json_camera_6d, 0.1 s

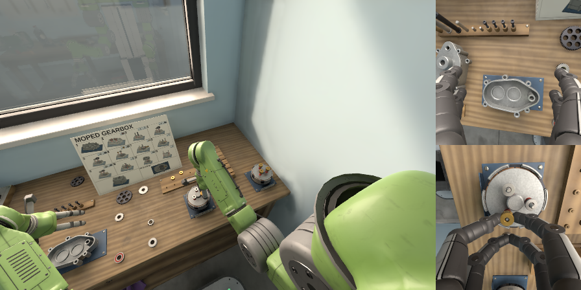R -52 204 738, 0 70 71, -41 -65 64, 12, tips 18 -15 146, 18 13 146, -18 5 145, -18 -4 146. L -554 277 569, -29 41 86, 89 -20 40, 126, tips 18 74 147, 18 -74 147, -18 -74 147, -18 74 147. Base. Camera 767, 0 -70 -72
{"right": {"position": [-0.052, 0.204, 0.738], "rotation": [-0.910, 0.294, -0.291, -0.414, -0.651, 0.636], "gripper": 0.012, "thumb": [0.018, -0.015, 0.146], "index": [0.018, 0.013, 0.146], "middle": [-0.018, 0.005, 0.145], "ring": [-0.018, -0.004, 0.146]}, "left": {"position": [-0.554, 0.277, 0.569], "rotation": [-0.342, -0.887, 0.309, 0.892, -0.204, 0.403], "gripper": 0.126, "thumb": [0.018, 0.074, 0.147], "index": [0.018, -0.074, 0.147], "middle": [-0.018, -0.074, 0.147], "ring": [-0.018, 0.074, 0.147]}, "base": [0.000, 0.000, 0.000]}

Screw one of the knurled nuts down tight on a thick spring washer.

{"right": {"position": [-0.051, 0.205, 0.737], "rotation": [-0.943, 0.236, -0.234, -0.333, -0.674, 0.660], "gripper": 0.000, "thumb": [0.019, 0.008, 0.134], "index": [0.018, -0.021, 0.126], "middle": [-0.018, -0.026, 0.125], "ring": [-0.018, 0.028, 0.124]}, "left": {"position": [-0.554, 0.277, 0.568], "rotation": [-0.342, -0.887, 0.309, 0.892, -0.204, 0.403], "gripper": 0.126, "thumb": [0.018, 0.074, 0.147], "index": [0.018, -0.074, 0.147], "middle": [-0.018, -0.074, 0.147], "ring": [-0.018, 0.074, 0.147]}, "base": [0.000, 0.000, 0.000]}
